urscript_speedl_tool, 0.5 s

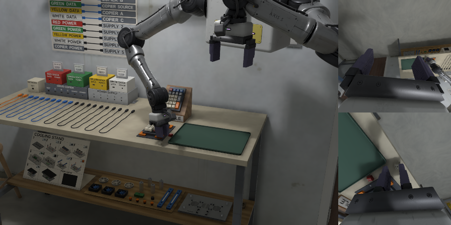R -23 746 1711, 12 99 -11, -70 0 -72, 23. L 175 262 1125, 0 100 0, -79 0 62, 94. Base. Camera 800, 0 35 94, 100 -1 0

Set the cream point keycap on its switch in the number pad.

speedl(in_tool([0.018, 0.012, 0.028, 0.01, 0.03, -0.06]), a=5) # right
rq_move(193) # right
speedl(in_tool([0.000, 0.000, 0.000, 0.00, 0.00, 0.00]), a=5) # left
rq_move(0) # left
set_base([0.000, 0.000, 0.000])
